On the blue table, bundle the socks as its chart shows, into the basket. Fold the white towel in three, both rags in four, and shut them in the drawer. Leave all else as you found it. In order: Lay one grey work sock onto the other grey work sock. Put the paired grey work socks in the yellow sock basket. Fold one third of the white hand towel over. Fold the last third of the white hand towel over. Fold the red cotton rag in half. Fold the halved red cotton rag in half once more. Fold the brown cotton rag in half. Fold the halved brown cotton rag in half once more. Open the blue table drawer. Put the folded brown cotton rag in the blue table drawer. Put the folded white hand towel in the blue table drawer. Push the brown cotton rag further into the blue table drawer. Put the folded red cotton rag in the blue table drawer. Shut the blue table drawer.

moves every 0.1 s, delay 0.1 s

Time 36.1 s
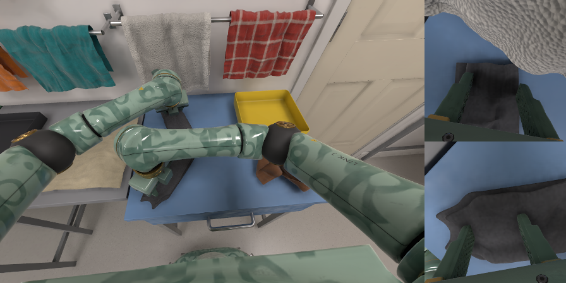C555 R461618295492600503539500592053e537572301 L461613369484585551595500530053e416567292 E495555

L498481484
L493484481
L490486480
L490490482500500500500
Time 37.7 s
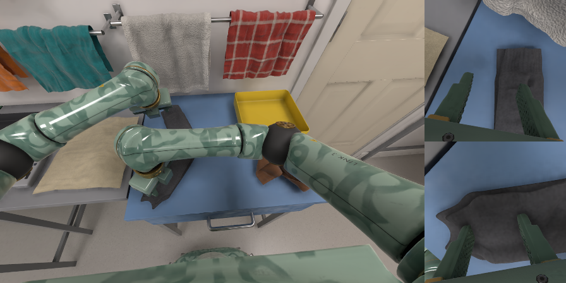C555 R461618295492600503539500592053e537572301 L451600353486586550596500527053e401564286 E495555

L471493481498504500500
L470492481497504500500
L470492481497504500500
L470491480497504499500
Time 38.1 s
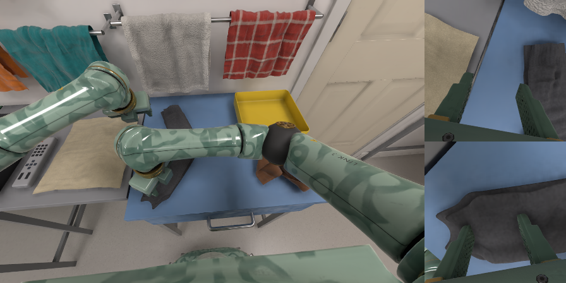C555 R461618295492600503539500592053e537572301 L437597344490588547598500520053e385561275 E495555

L469492480497504500500
L469492480497504500500
L470492481497504500500
L472492482498504499500
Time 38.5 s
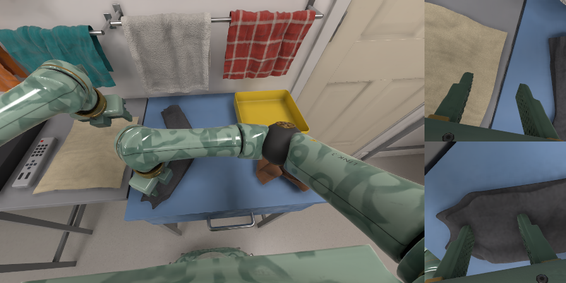C555 R461618295492600503539500592053e537572301 L426594337493589545599500515053e377557266 E495555

L474493483498504499500
L479494486498503500500
L485495490498502500500
L492498494499501500500
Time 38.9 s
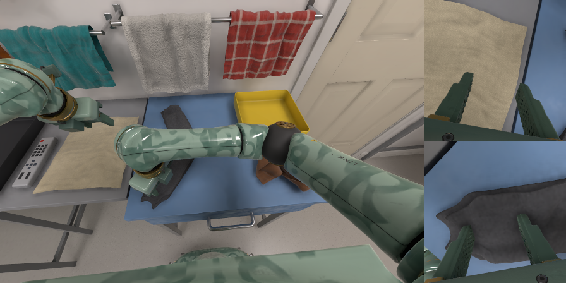C555 R461618295492600503539500592053e537572301 L416591330496590543600500510053e370553255 E495555

hold
hold
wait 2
R500501499
R500502499
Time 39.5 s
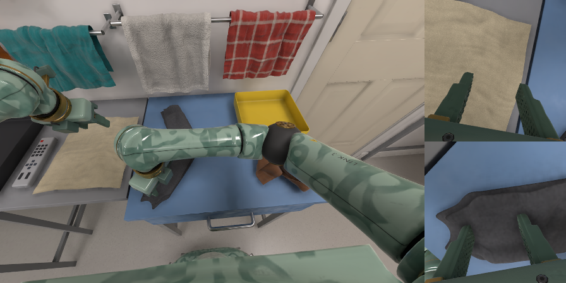C555 R461618295492600503539500592053e537572301 L414591329496591542600500509053e368551253 E495555

R500503500
R500503500
R500503499
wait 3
R501503501500500500490
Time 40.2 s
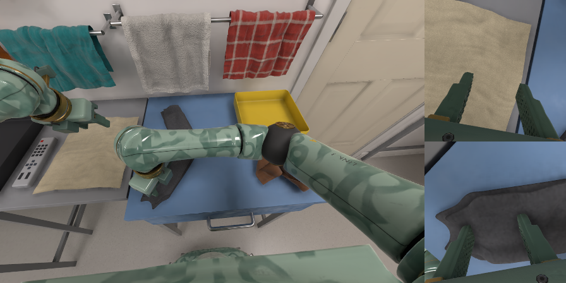C555 R461619295492600503539500592053e537572301 L414591329496591542600500509053e368551253 E495555

R501503502500500500490
R502503503500500500493
R502503504500500500490
R502503504500500500493
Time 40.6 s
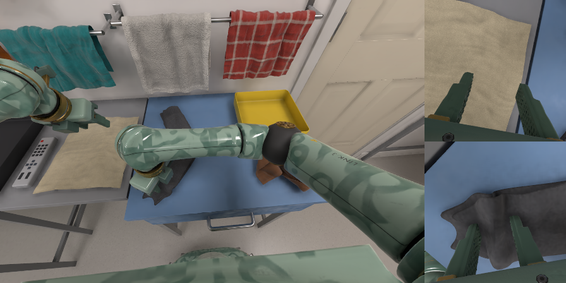C555 R462619296492600504539500592033e537572301 L414591329496591542600500509053e368551253 E495555

R502503504500500500490
R502503504
R502503503500500500490
R503503504500500500490
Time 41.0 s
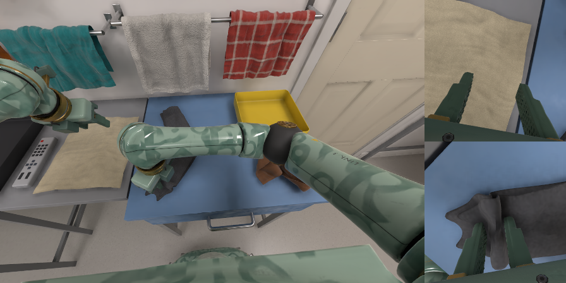C555 R462619297492600503539500592013e538572301 L414591329496591542600500509053e368551253 E495555

R502503504500500500495
R502503504
R502503504
R503504504
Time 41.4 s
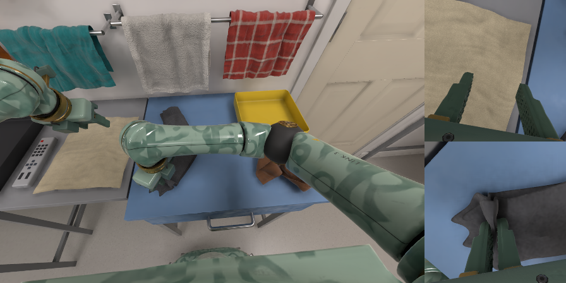C555 R462619298492600503539500592008e538572301 L414591329496591542600500509053e368551253 E495555

R503504504
hold
R502503502
hold
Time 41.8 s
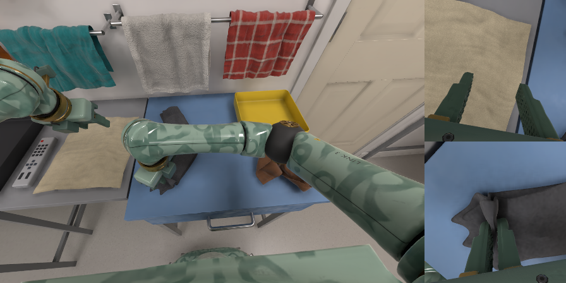C555 R463619299492600503539500592008e539572302 L414591329496591542600500509053e368551253 E495555

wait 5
R502499503
R503493504501499500500
R503486505502498500500
R503480506502497500500
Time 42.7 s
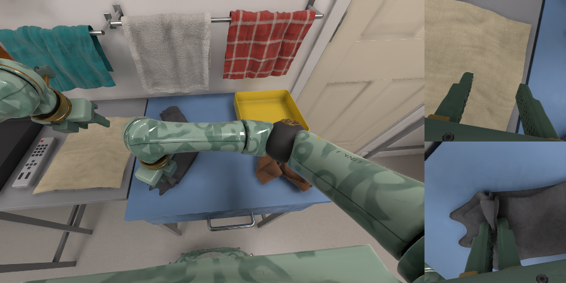C555 R464618300492600504538500592007e540571302 L414591329496591542600500509053e369551253 E495555

R504478509502497500500
R505478511502497500500
R505479512502496500500
R505479513503496500500
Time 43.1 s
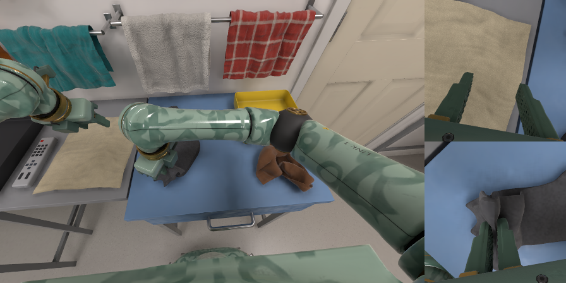C555 R465609304491599506534497594007e541565305 L414591329496591542600500509053e369551253 E495555

R506480515504495500500e505490505
R507480517504494500500e506492505
R508481519504493500500
R509481520504493500500
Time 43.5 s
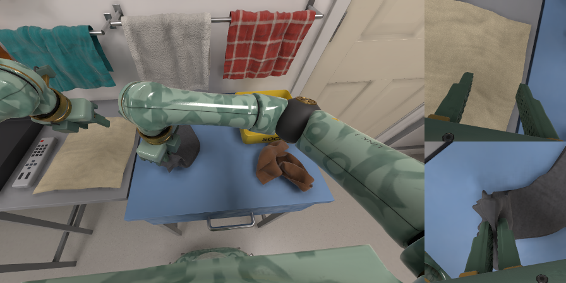C555 R467601310491599510527493596007e543560308 L414591329496591542600500509053e369551253 E495555

R508482521505493500500
R507483523505493500500
R506487523504494500500
R504490523504494500500
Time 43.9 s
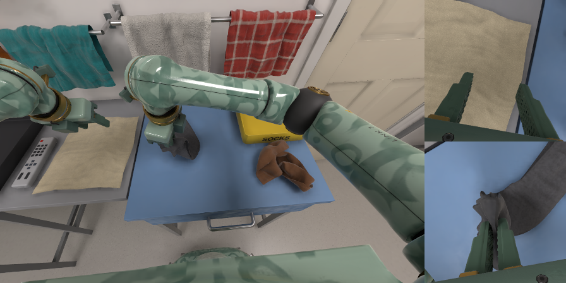C555 R471592320489598516516486598007e547555310 L414591329496591542600500509053e368551253 E495555

R502494523505493500500
R499497523506493500500e499508497
R498502524506492500500
R497505525506492501500
